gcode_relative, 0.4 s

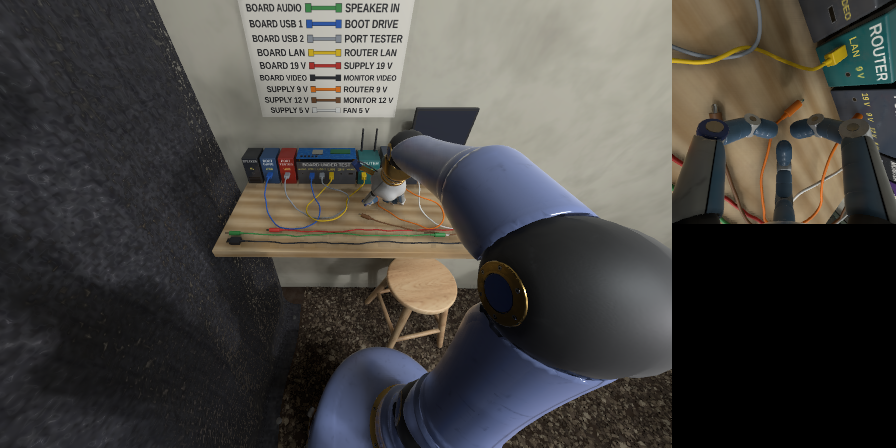R 553 22 38, 54 2 -84, 45 -85 27, 17, tips 0 -16 132, 14 8 132, -14 8 132. Base. Head 0 44. Camera 21 151 440, 72 0 -69, 0 -100 0

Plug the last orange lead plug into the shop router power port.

G91 G1 X20.6 Y-1.4 Z-26.7 A0.0 B-0.4 C0.8 S16.5
